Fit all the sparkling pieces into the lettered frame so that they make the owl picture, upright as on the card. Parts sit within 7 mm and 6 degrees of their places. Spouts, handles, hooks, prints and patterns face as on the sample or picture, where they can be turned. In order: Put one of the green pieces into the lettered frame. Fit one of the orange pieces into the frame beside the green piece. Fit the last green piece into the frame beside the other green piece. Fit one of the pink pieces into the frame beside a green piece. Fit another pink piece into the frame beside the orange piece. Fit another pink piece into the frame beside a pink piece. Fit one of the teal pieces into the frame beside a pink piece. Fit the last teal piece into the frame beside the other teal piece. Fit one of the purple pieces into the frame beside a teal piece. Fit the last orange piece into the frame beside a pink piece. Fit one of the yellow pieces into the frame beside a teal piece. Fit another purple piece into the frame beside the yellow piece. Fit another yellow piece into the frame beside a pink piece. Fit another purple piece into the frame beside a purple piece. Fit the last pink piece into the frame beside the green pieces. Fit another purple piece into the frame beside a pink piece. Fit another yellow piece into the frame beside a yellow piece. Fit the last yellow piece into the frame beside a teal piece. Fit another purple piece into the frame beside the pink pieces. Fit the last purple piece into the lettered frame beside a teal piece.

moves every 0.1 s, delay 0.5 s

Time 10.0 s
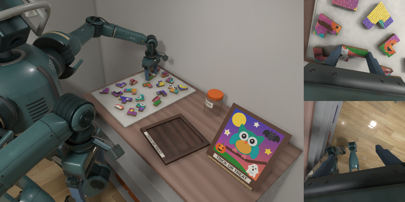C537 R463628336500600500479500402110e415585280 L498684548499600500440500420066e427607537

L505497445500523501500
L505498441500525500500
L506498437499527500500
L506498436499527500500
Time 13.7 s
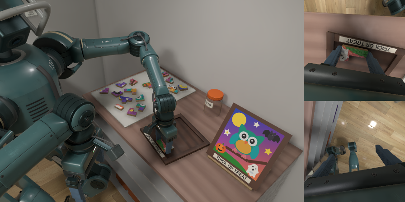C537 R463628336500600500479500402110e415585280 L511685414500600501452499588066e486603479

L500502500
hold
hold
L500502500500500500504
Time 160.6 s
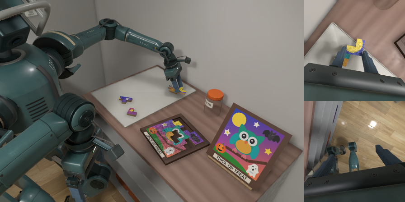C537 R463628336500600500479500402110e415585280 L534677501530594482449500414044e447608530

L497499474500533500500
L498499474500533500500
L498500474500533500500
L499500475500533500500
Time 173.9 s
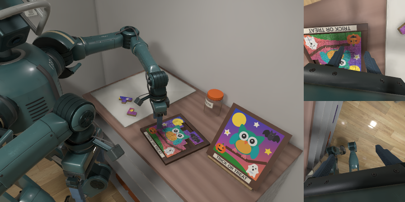C537 R463628336500600500479500402110e415585280 L501676444500600500486500599055e469607513

L477504522500511501500
L483505516501508501500
L490506510501505501500
L495508505
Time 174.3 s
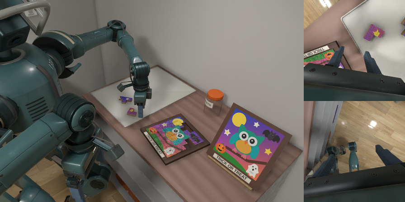C537 R463628336500600500479500402110e415585279 L484676460500600500514500599055e451607528

L499508502500500500500
L500505500
L500502500
hold
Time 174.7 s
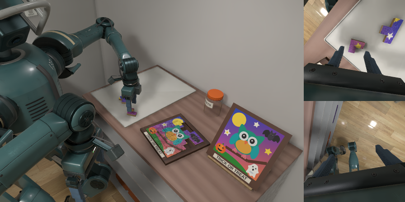C537 R463628336500600500479500402110e415585279 L475677469499600501529500596055e440607533

hold
L501505500
L501511500
L501512501
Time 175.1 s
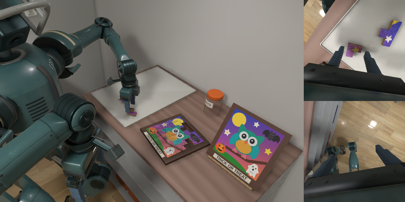C537 R463628336500600500479500402110e415585280 L474680470499600501530500595055e440607534

L501510500
L500506500
hold
hold
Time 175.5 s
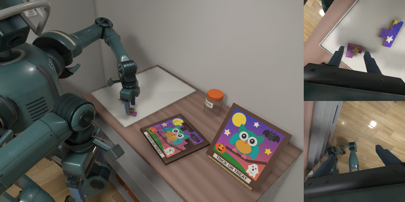C537 R463628336500600500479500402110e415585280 L474683470499600501530500595055e441608533

L500499500500500500487
hold
hold
hold
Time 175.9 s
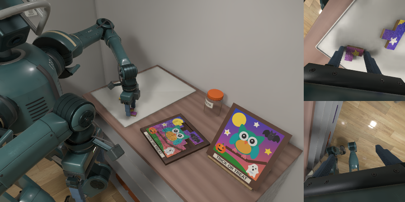C537 R463628336500600500479500402110e415585280 L474685470499600501530500595055e441608533

L500500500500500500497
L500500500500500500497
hold
hold
L500492500
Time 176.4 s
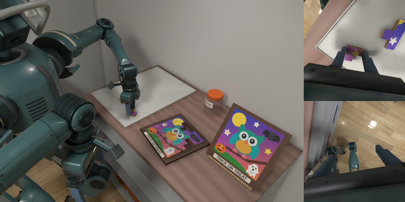C537 R463628336500600500479500402110e415585280 L474685470499600501530500595044e441608533

L501484499
L504485496500496500500
L508490493500491500500
L514493489500485500500
L518495485500480500500e524497489
L522497481500476500500
L526497478500473500500
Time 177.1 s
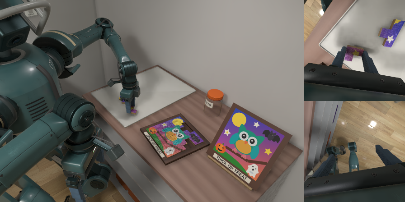C537 R463628336500600500479500402110e415585280 L475680469499600501528500596044e441607533

L528498475499470500500
L529499474499468500500
L530499475500467500500
L530499474500467500500
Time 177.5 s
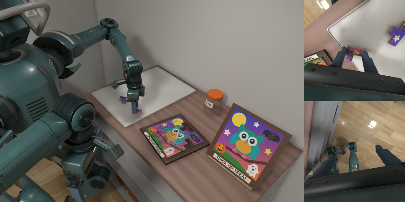C537 R463628336500600500479500402110e415585280 L483678463499600501499499600044e451607528

L530499474500467499500e525500473
L530499475500467499500e524498471
L530499475500468500500
L530499475500468500500
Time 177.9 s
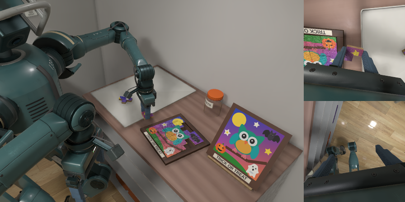C537 R463628336500600500479500402110e415585280 L496677452499600500453499588044e464608518

L530499474500467499500
L530499474500467499500
L530499475499468499500
L529500475500468500500
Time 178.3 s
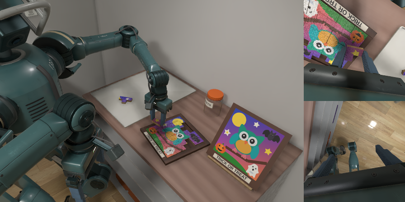C537 R463628336500600500479500402110e415585280 L509677440499600501416499554044e475608505

L527501476500470500500
L525501478500472499500
L522502483500476499500
L518504486500481500500
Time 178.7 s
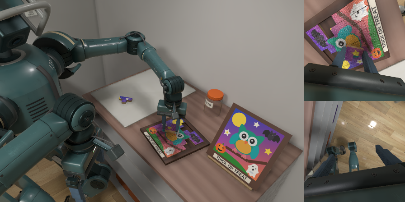C537 R463628336500600500479500402110e415585280 L523677429499600500400499507044e483609491

L513505490500487500500
L508506493500492499500
L504508497
L501508499
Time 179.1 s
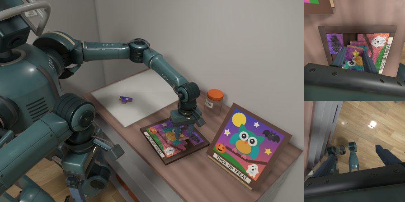C537 R463628336500600500479500402110e415585280 L534677420499600501406499465044e487611476

L500505500500500500500
hold
hold
hold
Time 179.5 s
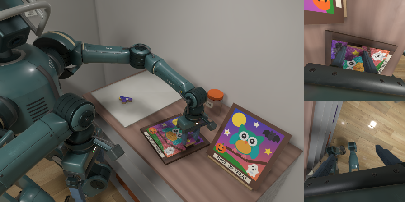C537 R463628336500600500479500402110e415585280 L538680416499600501412500452044e488613470

L500500501
L501501501
L501503501
L500505500
L499504501
L499502501
